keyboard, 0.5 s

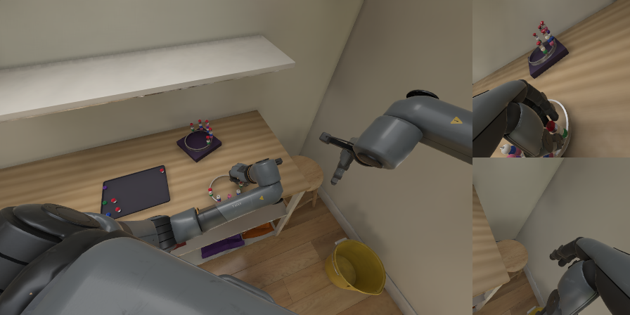R 306 427 309, 0 100 0, 61 0 79, 96, tips 17 -13 122, 29 106 123, 6 107 125, -18 107 121. L 24 652 396, 0 100 1, 75 0 -66, 20, tips 17 -29 123, 25 -65 124, 6 -65 124, -13 -40 67. Camera 1501, 0 78 63, 100 0 0

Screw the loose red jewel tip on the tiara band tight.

L> a3 w1 x10 thumb 0 -5 0 index 0 4 0 middle 0 7 0
